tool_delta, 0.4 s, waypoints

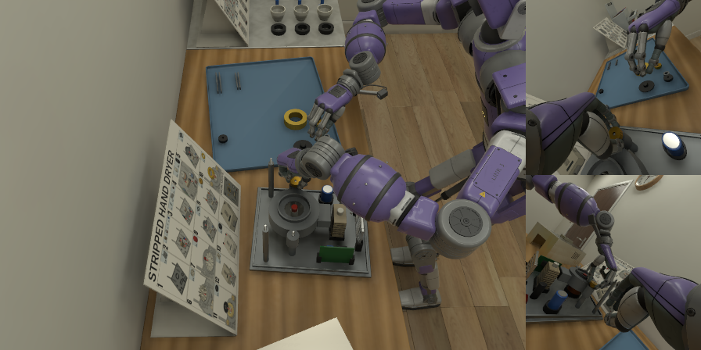R 136 896 864, -40 82 -40, -58 -57 -58, 12, tips 15 33 124, 23 60 126, 6 60 126, -10 41 66. L 71 916 722, 0 100 -1, 55 -1 -83, 18, tips 17 -31 124, 23 -65 125, 5 -63 124, -10 -40 59. Base. Camera 1027, -1 78 63, 100 1 0

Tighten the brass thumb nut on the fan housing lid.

R500500500500500500501i500500500m500500500r500500500 L499499499501500542485t500469487i498519493m500514494r500499497 B500500500
